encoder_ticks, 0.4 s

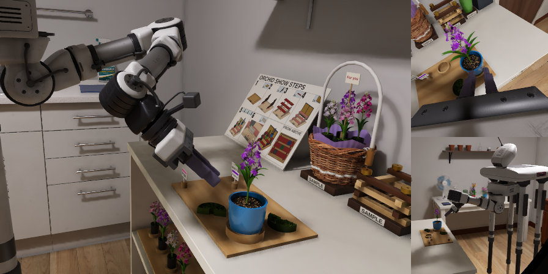R joints 11 108 95 139 128 89 -111, 415 -431 146, 54 -52 -66, -70 -71 -1, 20. Torso joints 623. Base. Camera -28 -829 398, 69 66 -28, 70 -71 6
2175,3281,3129,3627,3504,3057,786,20,623,0,0,2048

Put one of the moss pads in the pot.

1959,3275,3067,3657,3373,2732,1214,60,624,0,0,2048
